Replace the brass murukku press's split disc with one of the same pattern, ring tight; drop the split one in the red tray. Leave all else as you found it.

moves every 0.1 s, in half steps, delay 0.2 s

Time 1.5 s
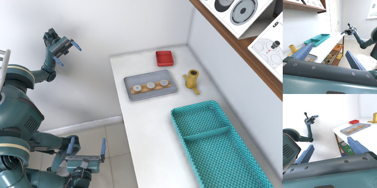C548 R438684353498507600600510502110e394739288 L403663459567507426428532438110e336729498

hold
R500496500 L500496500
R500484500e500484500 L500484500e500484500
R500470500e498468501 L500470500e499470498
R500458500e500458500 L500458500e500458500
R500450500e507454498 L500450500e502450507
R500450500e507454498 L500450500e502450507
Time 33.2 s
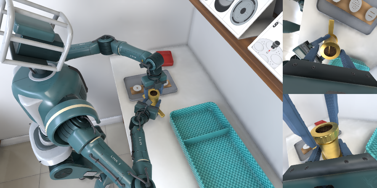C548 R507707423540525588591500459053e490678300 L507694419500600500594500535069e450651466

L500500500502616501500
L500500500502618501500
L498500499502616501500
L499500502500616500500
L499498502500616500500
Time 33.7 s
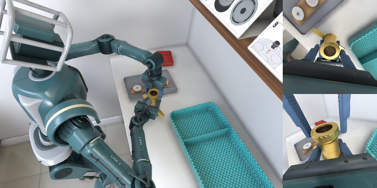C548 R507707423540525588591500459053e490678300 L507694419500600500576500435069e450650466

L498498499500616500500
L499498497502616501500
L500500500502616501500
L500500500499616502500
L499498502499614502500
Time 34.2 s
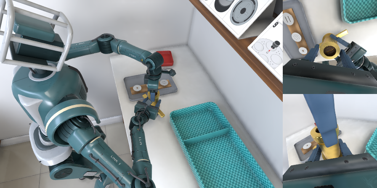C548 R507707423539525588591500459053e490678300 L507694419500600500475501403069e449649466

L498498499500616500500
L498500499500616500500
L500500500502616501500
L499500502502616501500
L498500499500616500500
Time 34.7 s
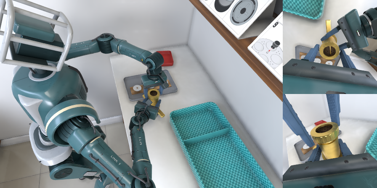C548 R507707423540525588591500459053e490678300 L507694419500600500402500480069e449649466

L498498499500616500500
L500498500500616500500
L500500500502614501500
L498500499502614501500
L498500499501616503500
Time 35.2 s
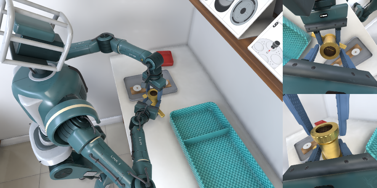C548 R507707423540525588591500459053e490678300 L507694419501600500448500586069e449648466

L499500502499614502500
L500498500500590500500
L498498499500560500460
L498500499500532500460
L500500500500510500460
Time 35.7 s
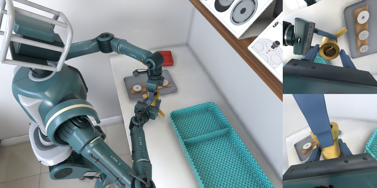C548 R507707423539525588591500459053e490678300 L507694419500600500536500593069e449648466

L498500499500500500460
L498500499500498500490
L498500499500500500490
L500500500500500500490
hold
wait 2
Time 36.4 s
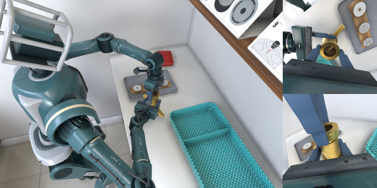C548 R507707423539525588591500459053e490678300 L507694419500600500549500587060e449648466

hold
L498498499501472498500
L498498499501442498500e499508502
L498500499500414500500
L500500500500394500500
L500500500500386500500
L500500500500384500500
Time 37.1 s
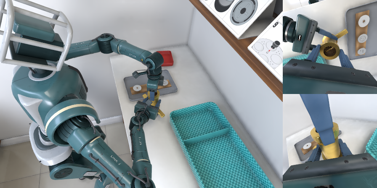C548 R507707423539525588591500459053e490678300 L507694419500600500511500599060e449649466

L497500501501382498500
R498496499499500497500 L497498501501382498500
L499498502500384500500
L499500502500384500500
L498500499500384500500
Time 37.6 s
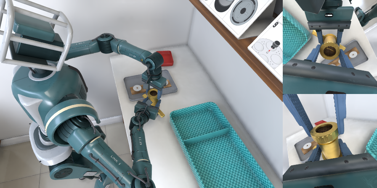C548 R507707423539525588591500459053e490678300 L507694419501600500416501554060e449649467

L498498499500384500500
L497498501499384502500e502506497
L497498501499386502500
L498500499500382500500
L498500499500384500500
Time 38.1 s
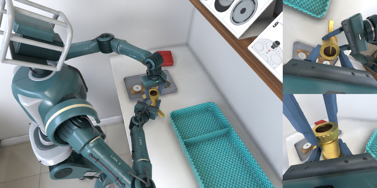C548 R507707423539526588591500459053e490678301 L507694419501600500414501449060e449649466

R500494500 L498498499498384499500
L498498499498384499500
L498500499498384499500
L498500499500384500500
L498500499500384500500e502506497
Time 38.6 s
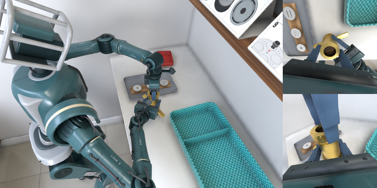C548 R507707423540526588591499459053e490678301 L507694419501600500509500400060e449649466

L498500499498384499500
L498500499498384499500
L498500499500384500500
L498498499500384500500
L498498499500388500500
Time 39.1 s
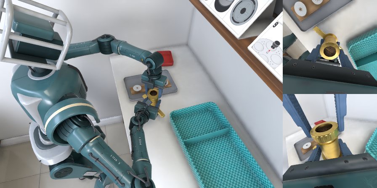C548 R507707423540526588591499459053e490677301 L507694419500600500593500464060e450650466

L498500499500412500500
L498500499500438500510
L498500499500468500509
hold
hold
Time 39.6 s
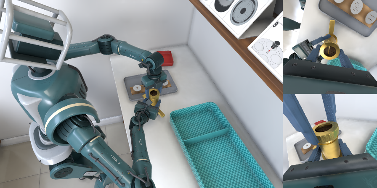C548 R507707423539526588591500459053e490677301 L507694419500600500586500551060e450650466

L500500500500504500500
L500500500500528500500
L500498500500556500500
L500498500500584500500
L499500502500606500500e499506502
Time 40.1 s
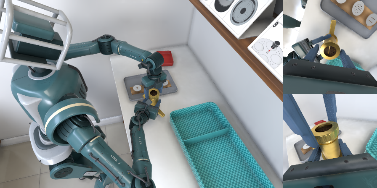C548 R507707423540526588591499459053e490677301 L507694419500600500588500547069e450651466

L499500502502614501500
L498498499502616501500
L499496497500618500500
L498500499500618500500
L499500502500614500500
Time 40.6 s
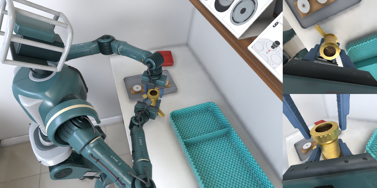C548 R507707423539526588591499459053e490678301 L507694419500600500589500454069e450651466

L500500500502614501500
L500500500502618501500
L498500499500612500500
L497498501500588500500
L500498500500560500460
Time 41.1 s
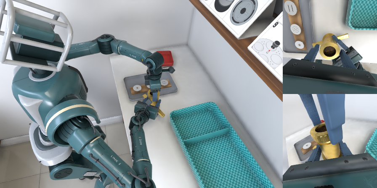C548 R507707423540526588591499459053e490678301 L507694419500600500497500400069e450650466

L500498500500532500460
L498500499500510500460
L498500499500500500490
L498500499500494500490
L498498499500472500490
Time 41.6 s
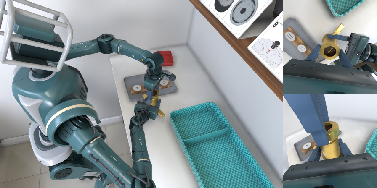C548 R507707423540526588591499459053e490678301 L507694419501600500450500414060e449649466

L498498499500446500500
L498500499500416500500
L500500500500394500500
L500500500500386500500
L498498499500384500500e501506498
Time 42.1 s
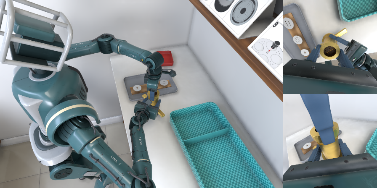C548 R507707423539526588591500459053e490678300 L507694419500600500487500401059e449649466

L498498499501384498500
L498500499500382500500
L497502501500382500500
L497498501500384500500
L497496501500386500500
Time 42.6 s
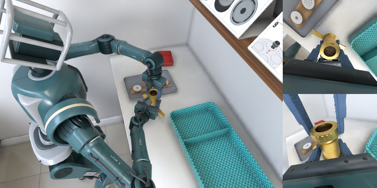C548 R507707423539526588591500459053e490678301 L507694419501600500583500445059e450650466

L500494500498388499500
L500492500498410499500
L500490500500440500500
L498492499500468500500
hold
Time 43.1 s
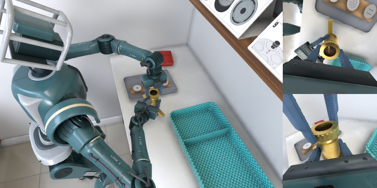C548 R507707423540526588591499459053e490677301 L507693419500600500591500542059e450650466

hold
hold
L498484503
L497470510
L493470528500506500500e492474523
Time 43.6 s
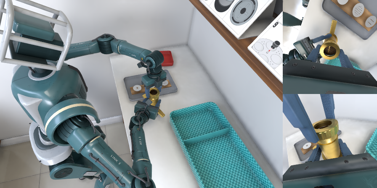C548 R507707423540526588591499459053e490677301 L507692419500600500584500555059e450649466

L489480551500512500500
L483500582500516500500
L480520606502520501500
L477530614502522501500
L476530613499522502500
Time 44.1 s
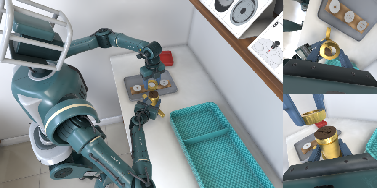C548 R507707423540526588591499459053e490677301 L505687431501600500588499548059e446646476

L476528613499524502500
L476530615500524500500
L476530615502522501500
L477530614502522501500
L477528614500522500500
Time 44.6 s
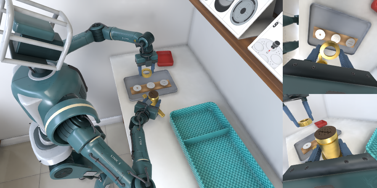C548 R507707423540526588591499459053e490677301 L499696463500600500596500527059e432652498

L477528614500522500500
L476530615500524500500
L478532612500522500500
L480546601500518500500
L484562585501514498500
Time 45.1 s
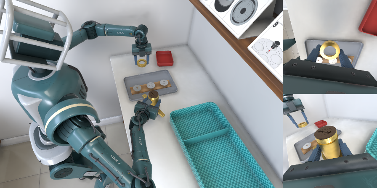C548 R507707423540526588591499459053e490677301 L492704495500600500600500506059e419656510

L488570558503508499500
L493570533
L496556519
L498538508
L498522503
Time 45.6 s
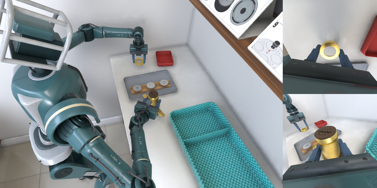C548 R507707423540526588591499459053e490677301 L488722515500600500600500495059e413663512

L500518500500502500513
hold
L500502500
hold
hold
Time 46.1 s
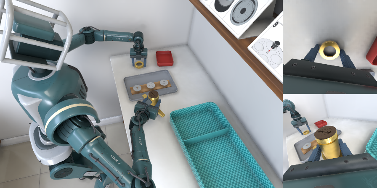C548 R507707423540526588591499459053e490677301 L488729516500600500600500494072e413666512

hold
L498482495500502500500
L501464487499506497500
L508454461501520494500
L513452432502536492490
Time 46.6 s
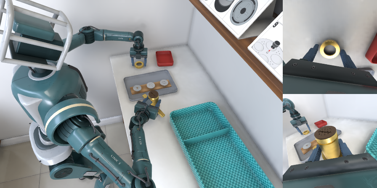C548 R507707423540526588591499459053e490677301 L488726516500600500600500493072e413665512

L517450409501550489500
L519448393502558488500
L523448386504562484500
L522448388504560484500
L520450387505560487500
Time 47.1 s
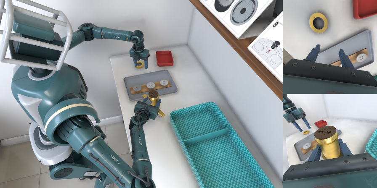C548 R507707423540526588591499459053e490677301 L493712493511599501587491452062e414661512

L521448386506562485500
L521448386506562485500
L523448386509560484500
L523450386509558484500
L521448386509558484500
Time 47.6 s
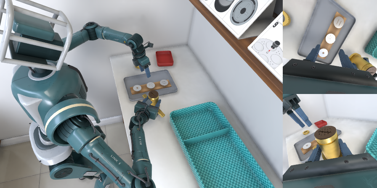C548 R507707423540526588591499459053e490677301 L499698461524597496543486411062e423655506

L521448386510560483500
L521450390510558483500
L518464402510552483500
L514480418509546484500
L508500445506534490500
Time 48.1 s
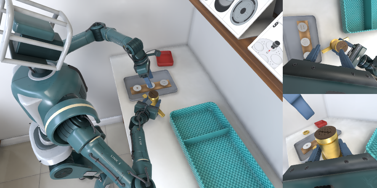C548 R507707423540526588591499459053e490677301 L506684428537592488482494402062e438648490

L505516471504522493500
L501514489502510497500
hold
L498500499
hold
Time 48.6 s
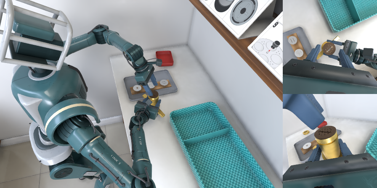C548 R507707423540526588591499459053e490677301 L507685420539591485464500407062e441648486

L500502500
L500512500
L500522500
L498528499
L498530499
L500526500
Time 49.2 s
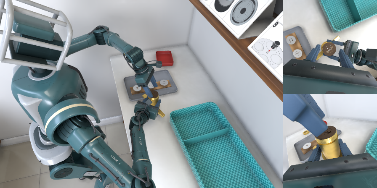C548 R507707423540526588591499459053e490677301 L507689419539591485464500407062e441650487

L500520500
L498510499
hold
L499500502
L499500502500500500496
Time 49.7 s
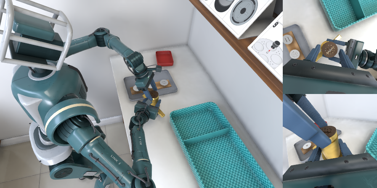C548 R507707423540526588591499459053e490677301 L507694419539591485464500407062e441653487

hold
hold
L498498499500500500496
hold
L500500500501500498496
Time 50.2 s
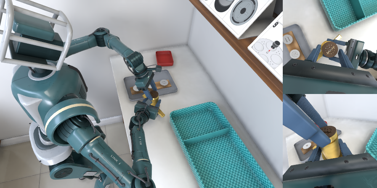C548 R507707423540526588591499459053e490677301 L507694419539591485464500407055e440653487

L500500500
L500500500500500500496
hold
hold
hold
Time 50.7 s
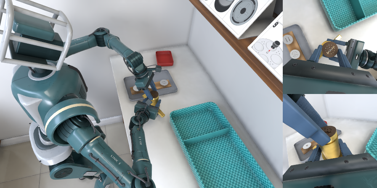C548 R507707423540526588591500459053e490677301 L507694419540591485464500407050e440653487

hold
L498490499
L500480500
L501464503
L504458514499498497500
L510482552500488496500
L521510590499480493496
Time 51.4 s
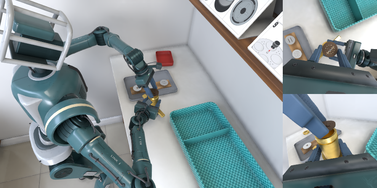C548 R507707423540526588591500459053e490677301 L508689420540590485464500407049e441651487

L526524613500476491500e457510556
L528528621501474489500
L527526623501472489500
L528526626500472488500
L528528626500472488500
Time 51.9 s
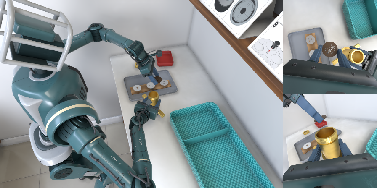C548 R507707423539526588591499459053e490678301 L514693448549587495485502401049e432652498

L528528626501472489500
L528528626501472489500
L528526626501474489500
L528526626501474489500
L526526625501472489500
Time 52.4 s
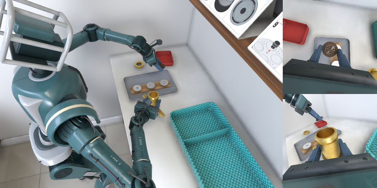C548 R507707423540526588591499459053e490678301 L522701483557582509512503401049e422658507

L526526625501472489500
L526526620501472489500
L524528608501474489500
L521530590500478491500
L514530561501484494500
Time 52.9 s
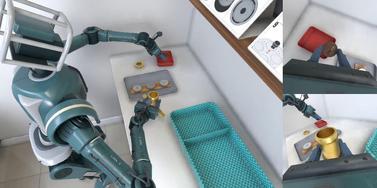C548 R507707423540526588591499459053e490678301 L529709518560576525538501407049e420664508

L507526532501490494500
L504514509
hold
L501498498
hold
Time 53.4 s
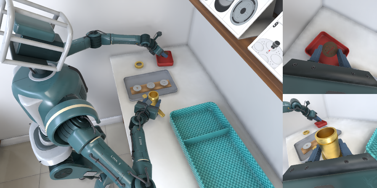C548 R507707423540526588591499459053e490678301 L531716530560573532547500412049e424668504

L498502499
L496514500
L496526500
L496532500
L497530498500500500513e500506496
L497516498
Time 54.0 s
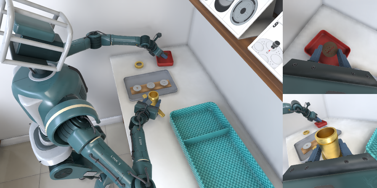C548 R507707423540526588591499459053e490678301 L531720530560573532547500412049e424670504

L498504499
hold
hold
hold
L497482496
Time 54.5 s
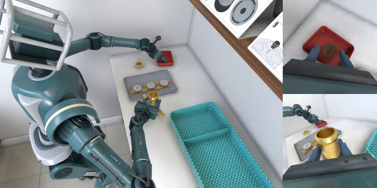C548 R507707423540526588591499459053e490678301 L530723530560573532547500412062e424670503

L493468487499502502500
L481468460497506505500
L471476429497510510500
L462488405496514511500
L454494387495518513500
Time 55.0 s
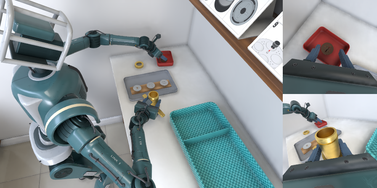C548 R507707423540526588591499459053e490678301 L528718526559575530545500411062e421668506

L450498380496520516500
L450498378495520518500
L450500378495518518500
L449500379495518518500e513490493
L453500388495516518500e520488488
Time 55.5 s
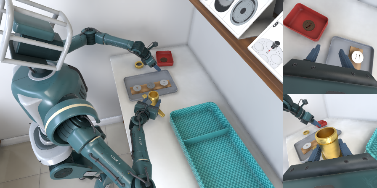C548 R507707423540526588591499459053e490678301 L517716495553583518530501405062e417666510

L460498404494514515500
L471498429496512511500
L481500452498508508500
L489500478
hold
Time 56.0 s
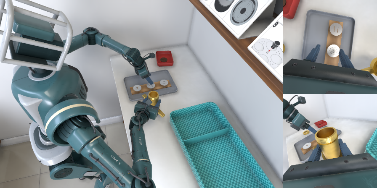C548 R507707423540526588591499459053e490678301 L506715468543590507516500401062e421664507

L499500497
hold
L500504500
L504518500
L508532498
